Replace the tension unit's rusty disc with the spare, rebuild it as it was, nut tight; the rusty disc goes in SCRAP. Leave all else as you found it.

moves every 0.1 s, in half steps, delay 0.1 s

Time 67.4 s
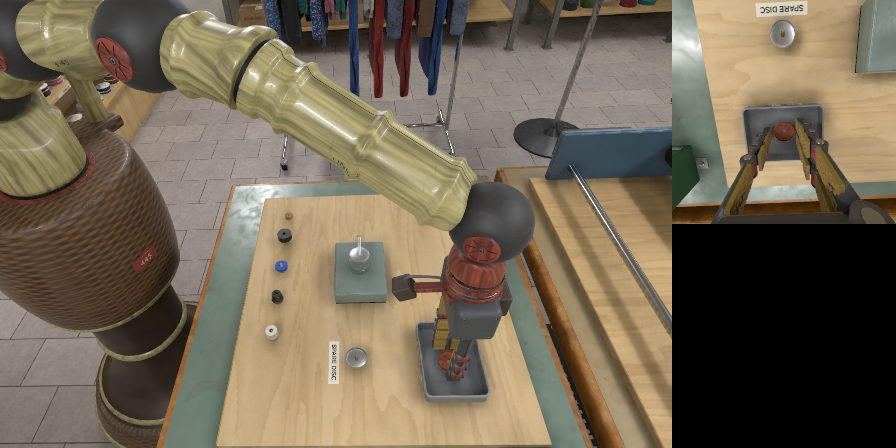C545 R534644328500600500502500600042e443541372

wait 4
R496496501
hold
hold
R496478501
R496462501
R493454500
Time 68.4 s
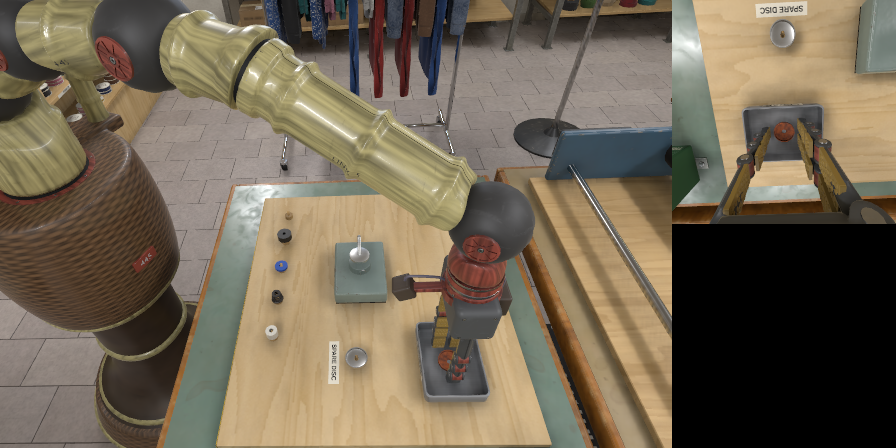C545 R533644328500600500502500600044e443540373

R482460502
R458466502
R431472501
R403480503
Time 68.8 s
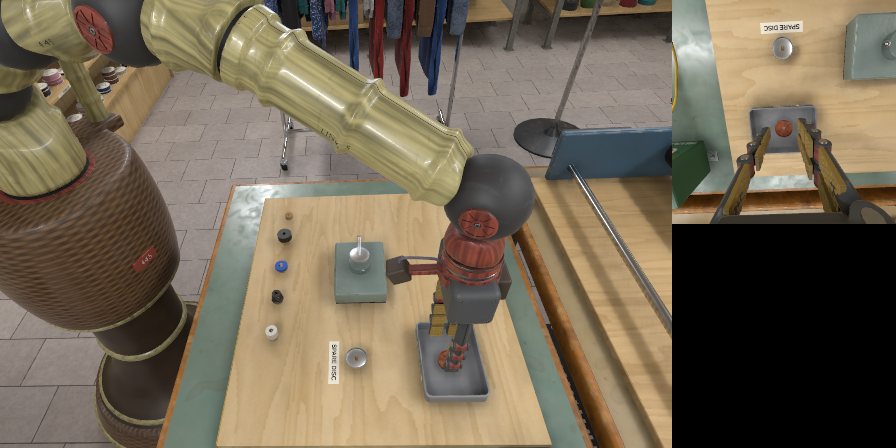C545 R530635329500600499502501600044e439532373

R391484504
R391492504
R401502504
R426514502
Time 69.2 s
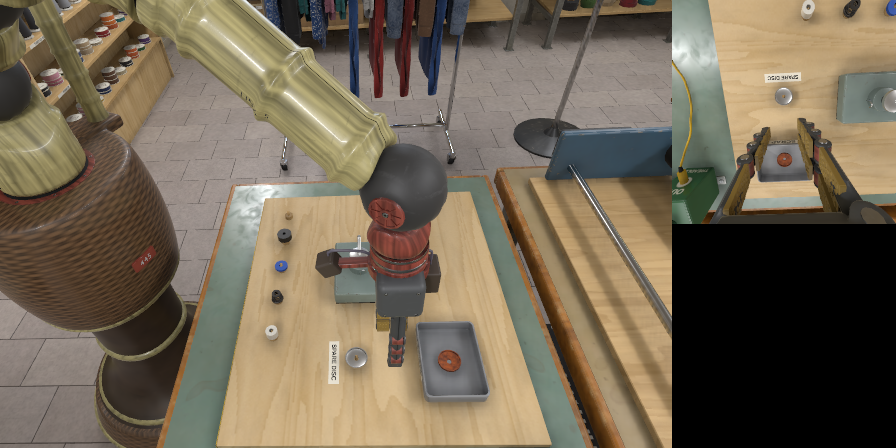C545 R509633330501600499502501600044e427513375

R455518501
R481512501
hold
Re512502497
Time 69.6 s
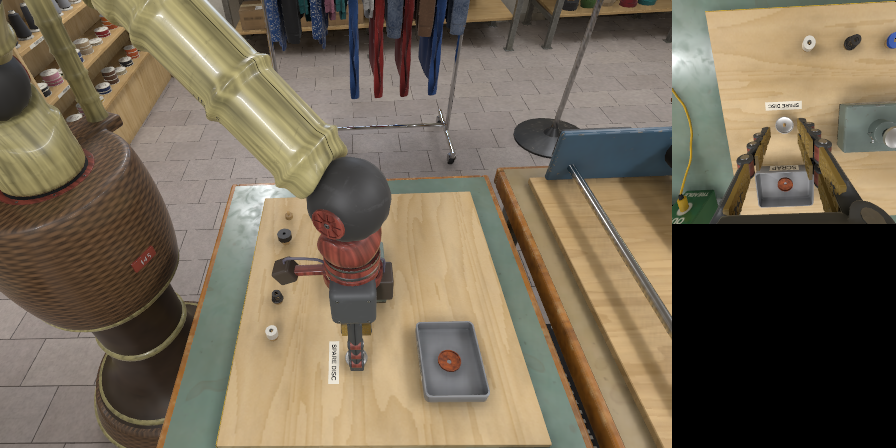C545 R499636330501600500502500600044e422509375

R496496501
hold
hold
R497506499
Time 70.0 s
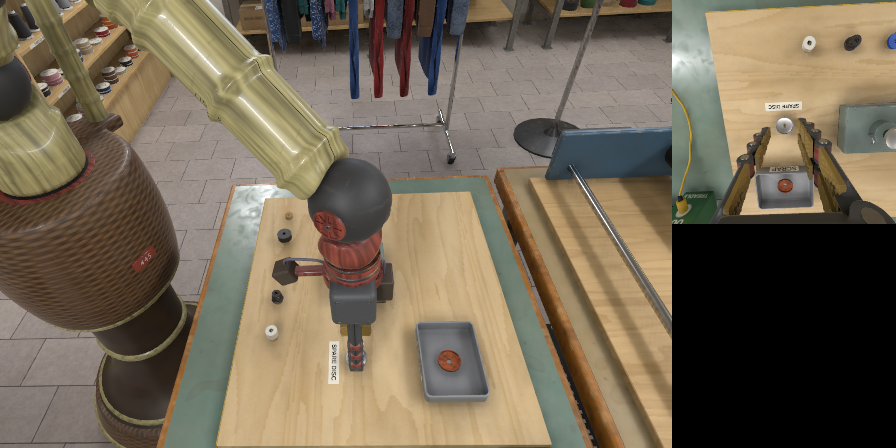C545 R499636330500600500502500600044e422508375

R496516501
R496526501
R497526499
R498520501
